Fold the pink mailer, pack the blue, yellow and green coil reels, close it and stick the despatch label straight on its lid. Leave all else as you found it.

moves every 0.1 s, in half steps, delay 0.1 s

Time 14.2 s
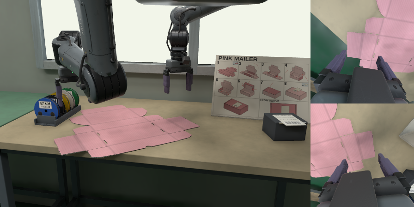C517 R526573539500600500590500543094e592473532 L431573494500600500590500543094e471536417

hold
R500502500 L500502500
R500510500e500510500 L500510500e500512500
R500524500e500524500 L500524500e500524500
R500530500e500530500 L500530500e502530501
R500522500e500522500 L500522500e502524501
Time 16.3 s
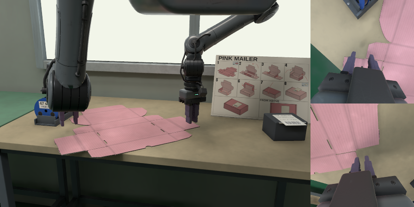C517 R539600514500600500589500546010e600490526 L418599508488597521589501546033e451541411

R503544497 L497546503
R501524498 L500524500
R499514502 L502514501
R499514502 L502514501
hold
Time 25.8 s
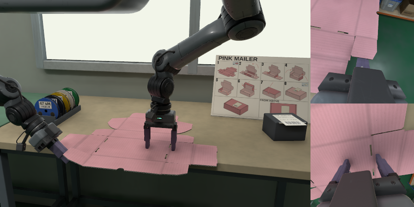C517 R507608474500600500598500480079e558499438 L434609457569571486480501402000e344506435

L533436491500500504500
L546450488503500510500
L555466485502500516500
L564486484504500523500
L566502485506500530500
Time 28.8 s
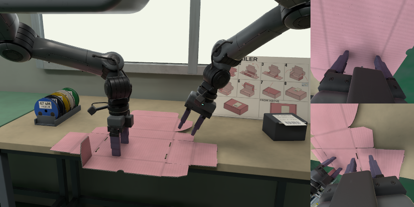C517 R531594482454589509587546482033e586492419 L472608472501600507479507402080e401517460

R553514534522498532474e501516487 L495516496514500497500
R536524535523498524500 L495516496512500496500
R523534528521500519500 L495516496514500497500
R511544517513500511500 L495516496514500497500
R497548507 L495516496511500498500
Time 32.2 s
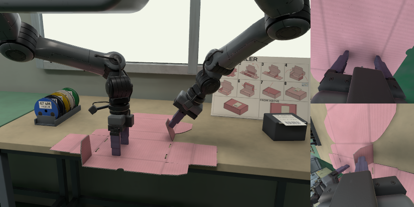C517 R514596498451584523585552490000e575499426 L472608472500600500479500402080e403517460

R464540503493504467500
R471542502494504470500
R486534499495504481500
R495512496497502492500
R513462488491500507500e525474501
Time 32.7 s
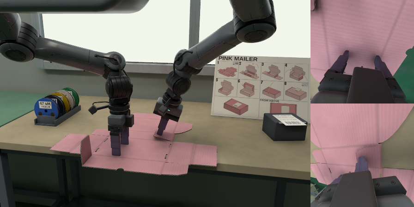C517 R506605500473594519594530485000e563501434 L472608472500600500479500402080e403517460

R523416479486498520500e557454490
R533404476488496521500e566452480
R529422468493488519500
R536454452506470511500
R549480435521452506500
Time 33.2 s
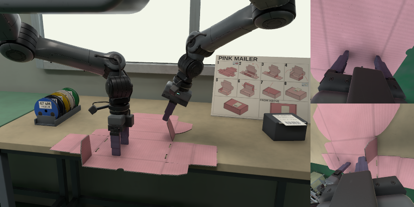C517 R513586494459591510590542489000e579490428 L472608472500600500479500402080e403517460

R556494421528442505500
R556498417533438504500
R541510415535442505500
R528522417536448506500e544490431
R518534410540448507500
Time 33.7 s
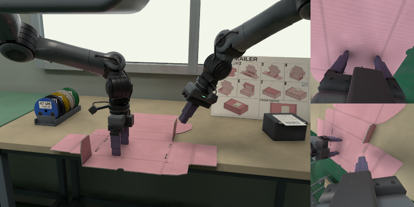C517 R526586473450586512579539548000e596486409 L472608472500600500479500402080e403517460

R517542401544446508500
R515546394545444507500
R516544397547444507500
R514542403544446508500
R512546413538454506500e504508474
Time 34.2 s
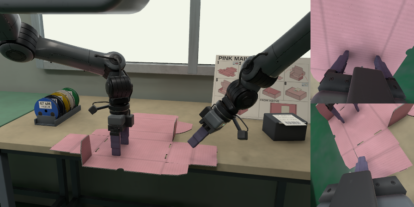C517 R530595450438576516544517588000e601487393 L472608472500600500479500402080e403517460

R503560443524470505500
R494574470510486502500
R481574488
R474560494
R464528503
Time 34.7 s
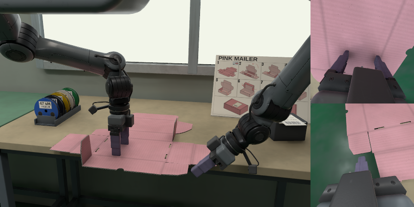C517 R529614437431571515520500598000e596498394 L472608472500600500479500402080e403517460

R457494505
R464460503500500500500
R475436503 L494528489
R470428506
R466432506499500497500e516466498
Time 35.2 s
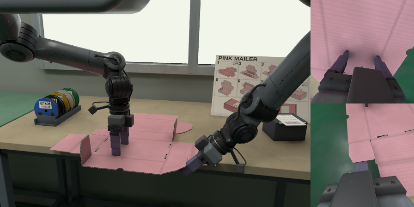C517 R521606438431571515521500598000e599494393 L472608472500600500479500402080e403517460

R457444507499500491500e508474512
R445460509497500486500
R434482511493500478500
R431500512492500471500
R436518510491500467500
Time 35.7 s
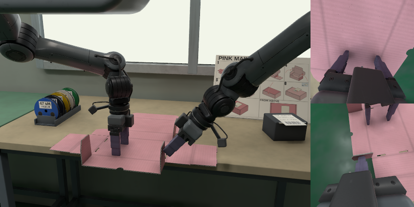C517 R507596442442580513521499598000e595493403 L472608472500600500479500402080e403517460

R446532507490500464500
R459542506492500465500
R471544504493500467500e429526573
R486534499496500477500
R493516491498500489500
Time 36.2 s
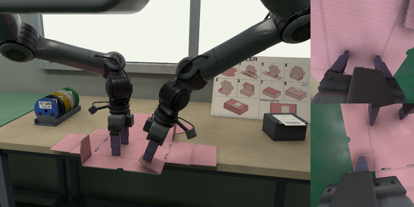C517 R495604444467594507521500598000e581500420 L472608472500600500479500402080e403517460

R496496445503502486500
R492478405509504482500
R507476410510502480500
R530484445510502480500e505502493
R551494473510502480500e510492495
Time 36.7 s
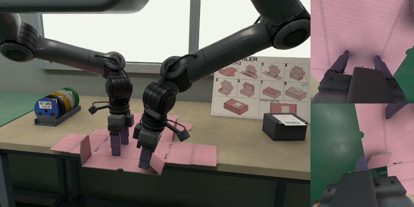C517 R494602430482597513522491597000e578503420 L472608472500600500479500402080e403517460

R562496490508502479500
R547486512503502486500
R523476530
R513466539496500499500
R511464543494500500500
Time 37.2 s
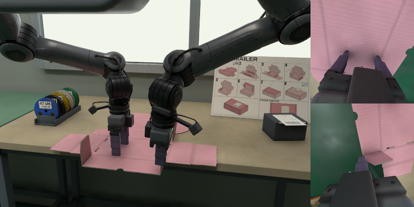C517 R506598431495598519521483596000e581499419 L472608472500600500479500402080e403517460

R511468554493500502500
R513474561492500503500
R513484565490500503500e497470525
R513496565490500503500
R514506563489500502500
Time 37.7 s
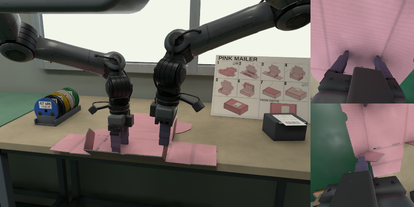C517 R509588445493599509521493598000e581490426 L472608472500600500480500402080e403517460

R512512556489500502500
R510516545491498501500
R507514531
R506514517
R505514508
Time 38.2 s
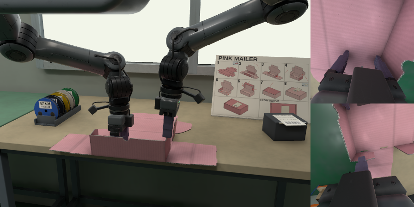C517 R512590458492600502520500598000e578489430 L472608472500600500480500402080e403517460

R504512500
hold
hold
L496476494e491486512
L501424498e492454538
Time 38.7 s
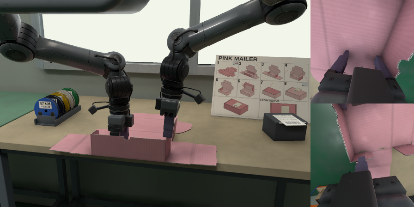C517 R512591459492600502520500598000e578489430 L472606471499600500480499402080e402516461

R499510497500500500500 L506392511e497426557
L508396507501500498507e505416558
L519432484e518434541
L532468463498500499514e535454526
L540496451e545466515
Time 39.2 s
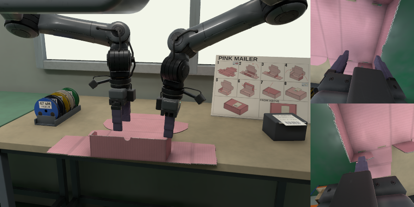C517 R512591460492600502520499598000e578489430 L477585469501600500480501402091e406499473

L536514456e548472510
L523550475501500498500e537494499
L510582495e522522487
L503588510
L502576516
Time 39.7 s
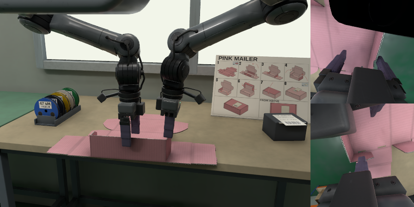C517 R512591460492600502520499598000e578489430 L483600465502600501480501402094e415500472

L502550511e505530481
L500528506
L497518501
R500504496500500500520 L496516499500500500500
R500480500 L498516495
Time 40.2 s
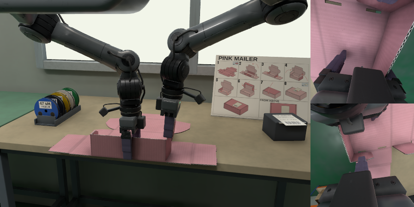C517 R512591459492600502520499598000e578489429 L483608466502600501480501402094e416504469

R503458508500500500540 L496518494
R505466526497500501540 L496520494
R507492537496500500540e489486517 L494524493
R507504543497498501540e484490519 L494526493
R510506547497498501540 L493528495
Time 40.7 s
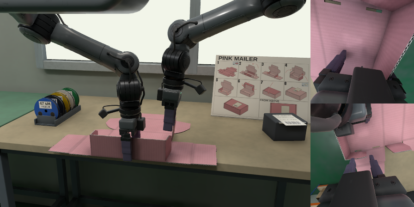C517 R514585467491600501520501598058e577485432 L483609466502600504480504402094e416505468

R514506559496500500536
R517504577
R520500598
R523502606
R520508587
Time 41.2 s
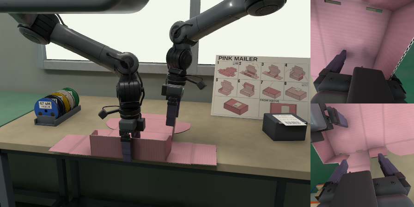C517 R518586490491600498520503598094e566484441 L483609466502600505480506402094e416505468

R512522556
R506560524
R502588501
R496566481
R496522473e514506491
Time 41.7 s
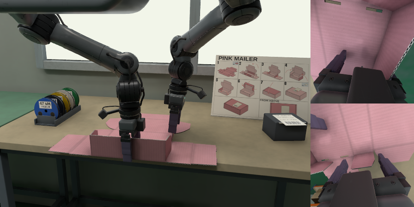C517 R520600497491600498520504598094e556490443 L483609466502600505480506402094e416505468

R496492471
R496480471
R494476466497498501500
R493474458497498501495
R491474451
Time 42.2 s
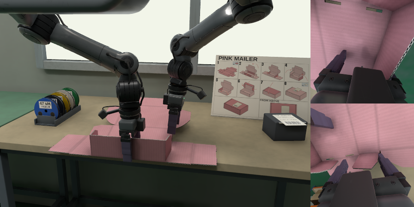C517 R518596492491600501520501598094e563489441 L483609466502600505480506402094e415505469

R489478444498500499500
R489482440498500499500
R488488437498500499500
R486496437
R488500437
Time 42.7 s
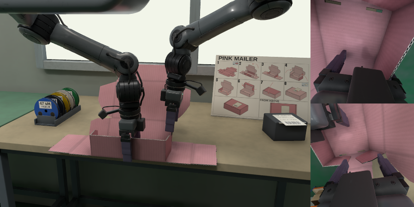C517 R515589478492600504520498598090e573487435 L483609466502600505480506402094e415505469

R491504447
R492508460e507502492
R492512476e501502498
R494516487e496506500
R493518491
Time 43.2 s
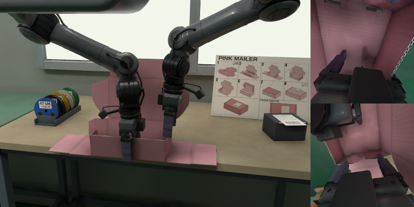C517 R514590470492600503520499598088e575488433 L483609466502600505480506402094e415505468

R491522490
R493524491497500501500
L494526493
hold
hold
L494474493
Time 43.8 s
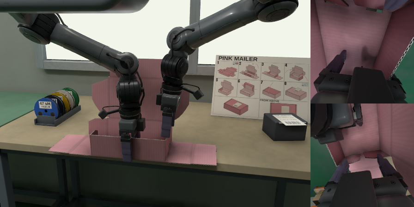C517 R513590470492600503520498598087e574488433 L483609466502600505480506402094e415505468

L494424493
L496388499e484444535
L494390500494498500495e489426539
L481422504493490497500e471444530
L461460506491480495481e440474515
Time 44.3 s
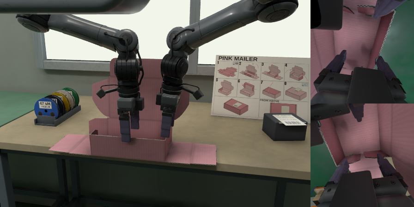C517 R512590470491600503520499598088e574488433 L482589466503600501480502402094e412494475

L427484517490464487500
L403492529486448482467
L386498533485442479500
L389498532485442479479
L399498529485444479500e361486444
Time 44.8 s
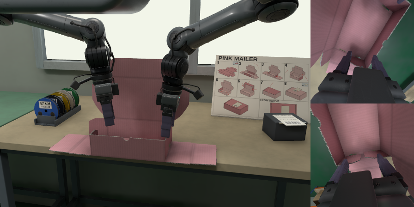C517 R512590470491600503520499598088e575488433 L462583473517598495517492402061e380491473

L411502530484448481486e387484443
L429518533478448481500e419492449
L445532537472446478484
L453538539468442477500
L453538539464440475487
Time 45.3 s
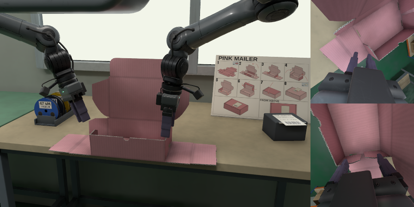C517 R512590470491600503520499598088e574488433 L440586482539592491560468427021e353489458

L452538541464440475500
L454538547466444476494
L472534551475460482500
L494528560486476486500
L517528577492490486500
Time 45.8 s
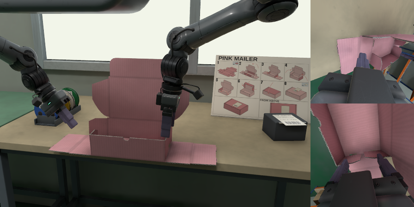C517 R512590470491600503520499598088e574488433 L428596495562578491575437477000e350496452

L530528589496498488500
L539520566498500493500
L541514533499500497500
L547510501e531508510
L554506482502500501500e507506498
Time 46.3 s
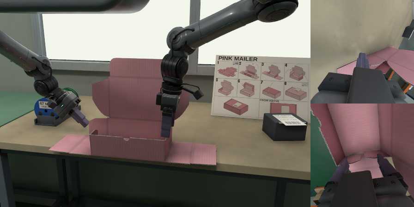C517 R512590470491600503520499598088e574488433 L438602513570571490569430483000e371503463

L532504467506498500500e476508484
L507504455511498498500e450506468
L488502442519498501500
L490502432522498504500
L505502431519498516500
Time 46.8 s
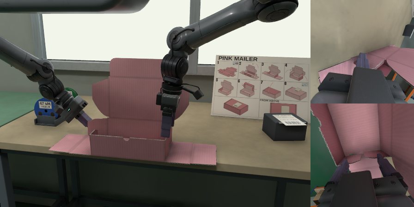C517 R512590470491600503520499598088e574488433 L444602504570572497569431478000e362504456

L525502435515494527500
L544500446512492535500
L552502456509492538500
L558500473517492534500
L558500484525490529500e556524522
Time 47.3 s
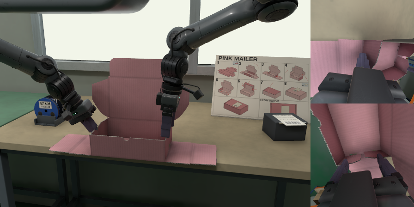C517 R512590470491600502520499598088e574488433 L452602489549586511585455473000e358505452

L555500498526492521500
L551500513524496511500
L544502526518498505500
L536502529512498502500
L522500519
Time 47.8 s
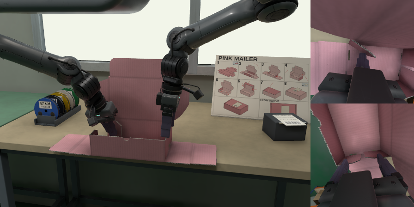C517 R512590470491600502520499598088e574488433 L466602491533589533593476472000e371511456

hold
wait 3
L497502497
hold
hold
hold
